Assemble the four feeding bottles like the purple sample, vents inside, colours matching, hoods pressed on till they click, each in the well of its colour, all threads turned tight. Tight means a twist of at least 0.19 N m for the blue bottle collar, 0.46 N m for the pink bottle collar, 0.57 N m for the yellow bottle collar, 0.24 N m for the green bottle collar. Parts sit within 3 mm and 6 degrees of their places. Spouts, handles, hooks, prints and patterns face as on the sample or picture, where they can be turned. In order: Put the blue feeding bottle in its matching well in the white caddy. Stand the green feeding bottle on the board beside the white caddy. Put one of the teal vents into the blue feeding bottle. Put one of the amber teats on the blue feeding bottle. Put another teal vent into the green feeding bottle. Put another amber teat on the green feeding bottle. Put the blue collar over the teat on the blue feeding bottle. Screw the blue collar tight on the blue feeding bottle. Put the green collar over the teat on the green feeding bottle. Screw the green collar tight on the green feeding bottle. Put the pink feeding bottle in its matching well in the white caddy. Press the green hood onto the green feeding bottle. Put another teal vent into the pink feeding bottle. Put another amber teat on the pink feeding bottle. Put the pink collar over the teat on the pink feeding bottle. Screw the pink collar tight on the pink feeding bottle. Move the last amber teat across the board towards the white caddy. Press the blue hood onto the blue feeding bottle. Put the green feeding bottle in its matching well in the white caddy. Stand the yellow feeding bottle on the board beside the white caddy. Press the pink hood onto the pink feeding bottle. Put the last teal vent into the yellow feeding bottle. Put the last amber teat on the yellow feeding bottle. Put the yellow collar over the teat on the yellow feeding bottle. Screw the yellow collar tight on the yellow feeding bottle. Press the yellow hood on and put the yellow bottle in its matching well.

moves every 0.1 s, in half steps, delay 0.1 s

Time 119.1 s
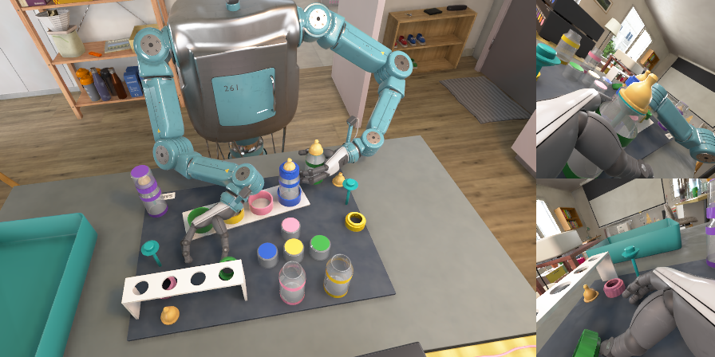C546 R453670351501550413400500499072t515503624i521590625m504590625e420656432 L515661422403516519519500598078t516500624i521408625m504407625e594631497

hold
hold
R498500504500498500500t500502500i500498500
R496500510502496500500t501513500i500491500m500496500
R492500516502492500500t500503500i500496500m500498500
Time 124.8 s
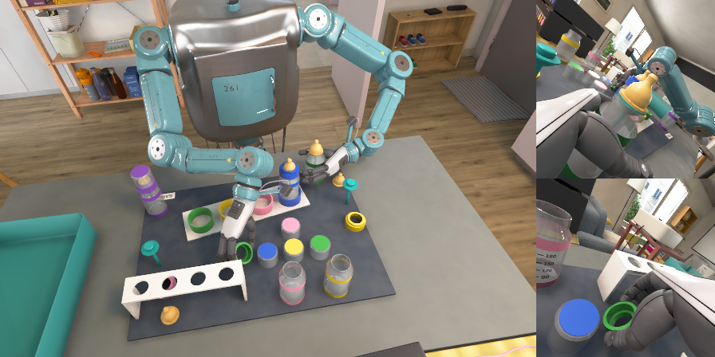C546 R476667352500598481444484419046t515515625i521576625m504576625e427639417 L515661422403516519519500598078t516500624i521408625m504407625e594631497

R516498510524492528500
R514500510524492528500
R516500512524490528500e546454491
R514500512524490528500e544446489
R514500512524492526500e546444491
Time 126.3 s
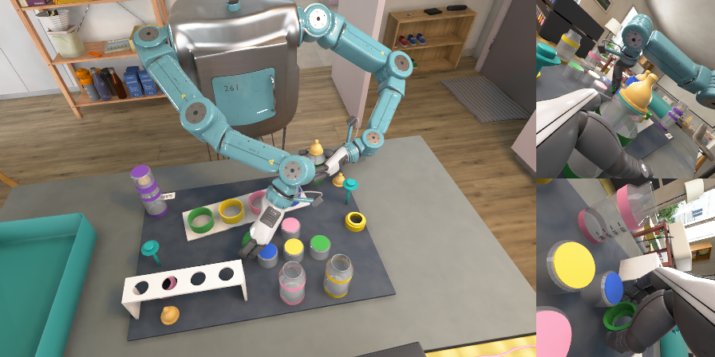C546 R481667359457589518461500408046t515515624i521576625m504576625e453616417 L515661422403516519519500598078t516500624i521407625m504407625e594631497

hold
R500502500e508490508 L500502500e496498500
Re516482516 Le492494500
Re522474522 Le490492500
Re526472526 Le490492500
R500500500e530470525 L500500500
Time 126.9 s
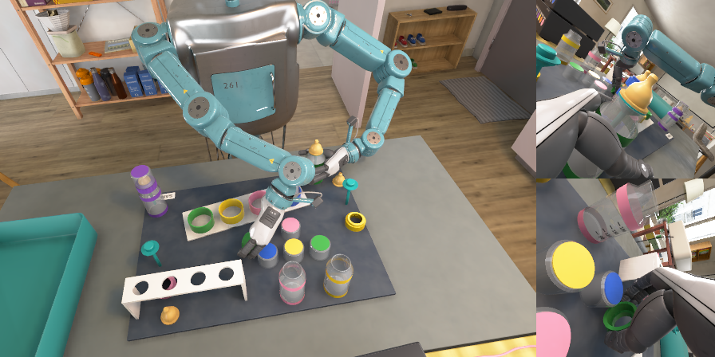C546 R481667359457589518461500408046t515515624i521576625m504576625e457611421 L515661422403516519519500598078t516500624i521408625m504407625e592629497

Re532472527
hold
R502500500
hold
hold
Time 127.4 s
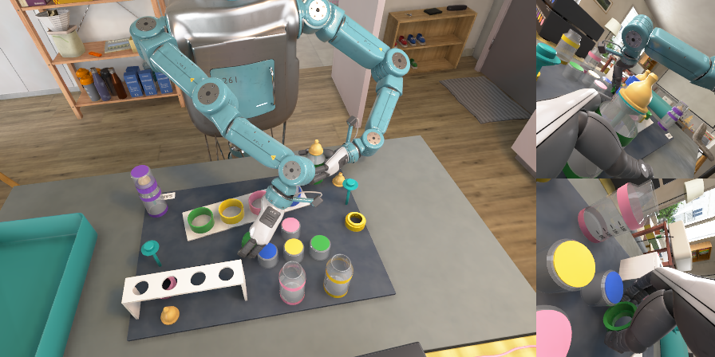C546 R481667359457589518461500408046t515515624i521576625m504576625e461607424 L515661422403515519519500598078t516500624i521408625m504407625e591628497

hold
R498500502500498504500e488510490
R494502506502494508500e470520483
R488506512504488512500
R488508516506486514500
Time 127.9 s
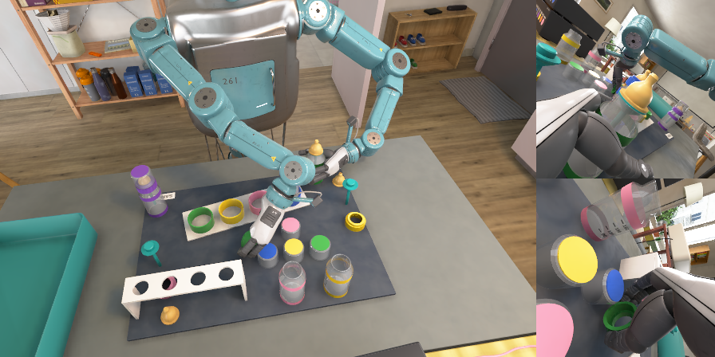C546 R480667360452586517465499406046t515515624i521576625m504576625e456611421 L515661422403516519519500598078t516500624i521408625m504407625e592628497

R490510514506488510500e480512488
R496510508504494506500e492500496
R498506502
hold
hold
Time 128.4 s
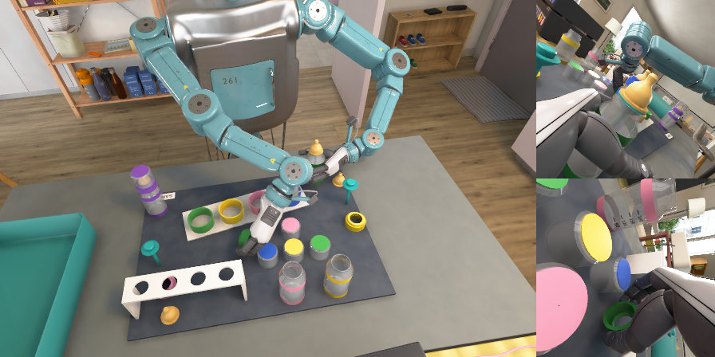C546 R479669362447583516470500404046t515515624i521576625m504576625e453613420 L515661422403516519519500598078t516500624i521408625m504407625e592628497

hold
Rt500508499i500495499m500497499
R500500500t500503500i500498500m500499500
Rt500499500i500501500m500501500
Rt500499500i500502500m500502500
Rt500498500i500502500m500502500
Rt500498500i500502500m500503500
Rt500495500i500506500m500506500
Rt500494500i500509500m500509500
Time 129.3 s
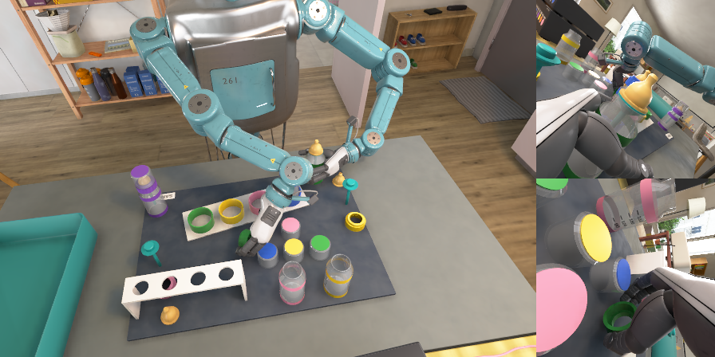C546 R479669362447583516470500404052t515512624i521579625m504579625e453613420 L515661422403516519519500598078t516500624i521408625m504407625e592628497

hold
hold
hold
hold
hold
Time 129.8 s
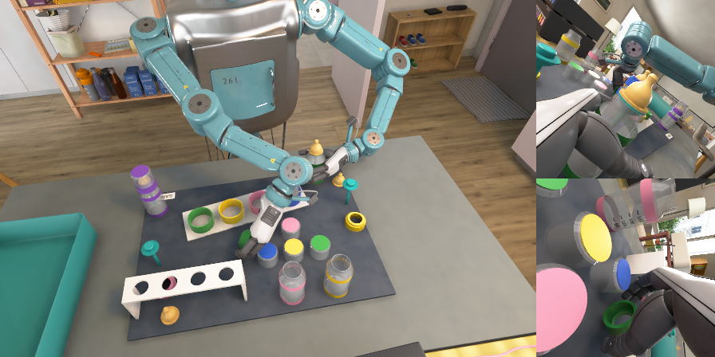C546 R479669362447583516470500404066t515506624i521587625m504587625e453613420 L515661422403516519519500598078t516500624i521408625m504407625e592628497

R500500500498500494500
R498498500496500486500
R494498500492500476500e427508459
R492498502489500470500
R490498502489502466500
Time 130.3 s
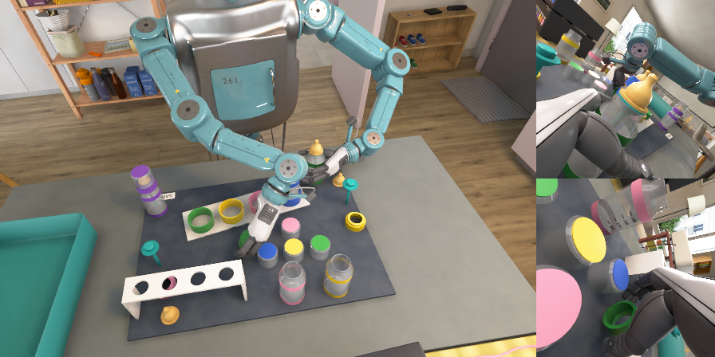C546 R478669362457590512471499404066t515506624i521587625m504587625e440615413 L515661422403516519519500598078t516500624i521408625m504407625e592628497

R492498504491502464500
R496496502492500472500
R498498502494500482500
R500498500498500490500
hold
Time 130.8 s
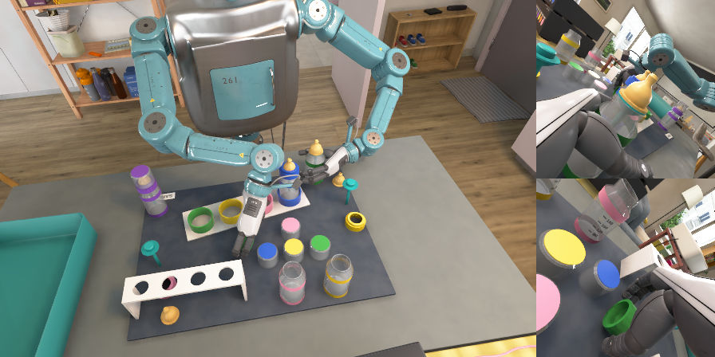C546 R478669362480598505470498405066t515506624i521587625m504587625e426618410 L515661422403516519519500598078t516500624i521408625m504407625e591628497

hold
hold
hold
Re504522510
Re508540520
Re512544526
